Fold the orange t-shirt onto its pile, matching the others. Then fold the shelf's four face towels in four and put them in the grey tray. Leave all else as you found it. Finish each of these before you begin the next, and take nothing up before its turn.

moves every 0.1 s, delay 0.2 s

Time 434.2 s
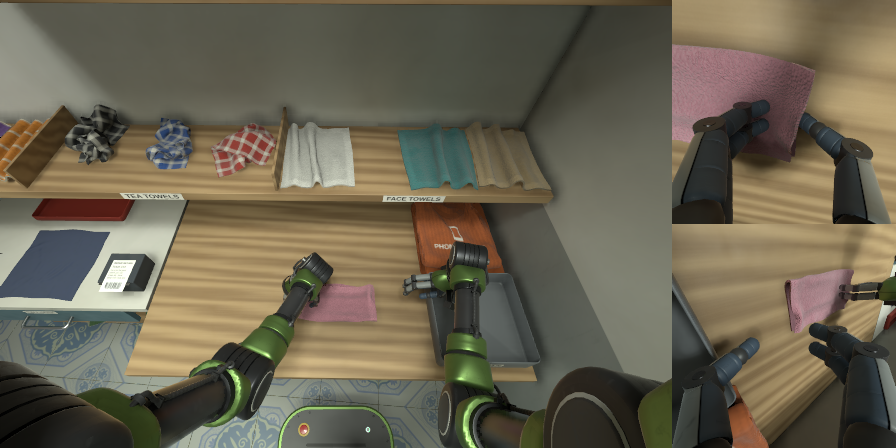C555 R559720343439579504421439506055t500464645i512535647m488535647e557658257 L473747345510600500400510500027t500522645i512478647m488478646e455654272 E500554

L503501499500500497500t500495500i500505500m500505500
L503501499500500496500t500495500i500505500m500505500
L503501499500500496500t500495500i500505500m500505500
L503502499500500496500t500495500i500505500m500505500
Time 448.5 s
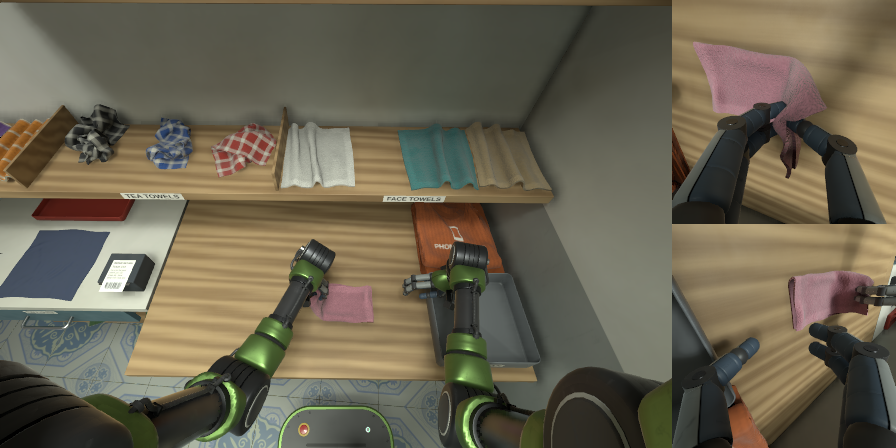C555 R559720342440580504421439506055t500464645i512535647m488535647e558658257 L486731345527596500404527500000t500508645i512495647m488495647e454656267 E500554

L536498497502500506500
L535504497502500507500
L534511497502500508500
L532516498503500509500
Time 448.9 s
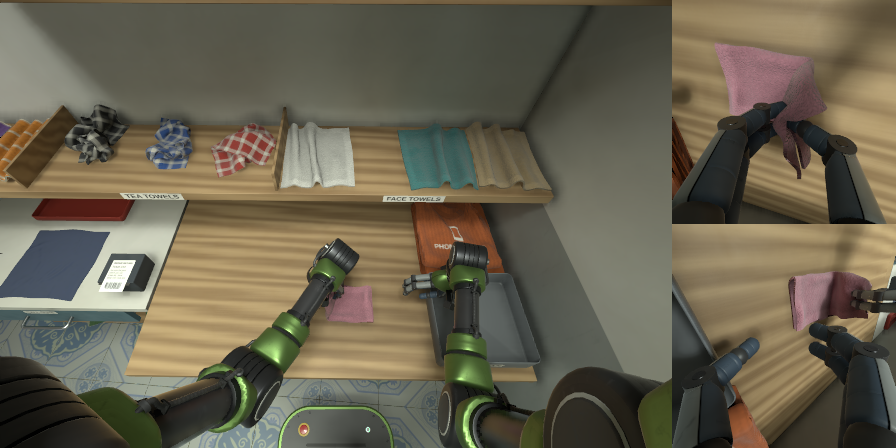C555 R559721342440580504421439506055t500464645i512535647m488535647e557658257 L499729345520598503402519501000t500508645i512495647m488495647e461653271 E500554

L529519498503500509500
L524520497503499509500
L519519498503499508500
L514516498503500506500
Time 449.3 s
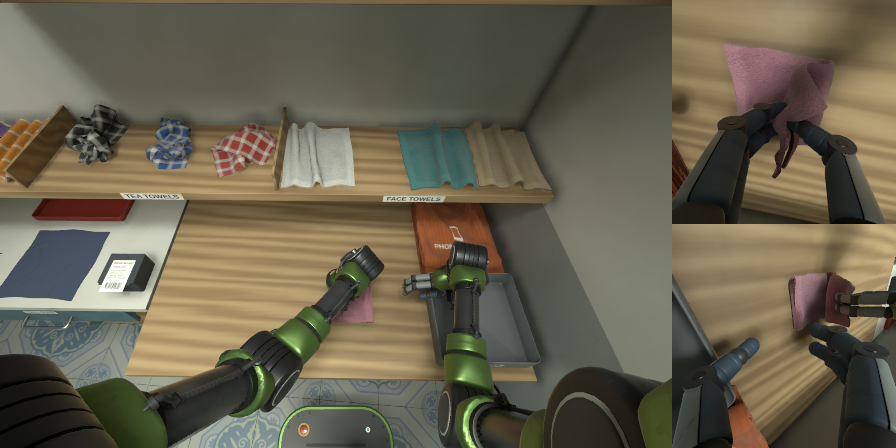C555 R559721342440580504421439506055t500464645i512535647m488535647e557658257 L508735345509599505400509501000t500508645i512495647m488495647e470649277 E500554

L510513498502500504500
hold
hold
hold
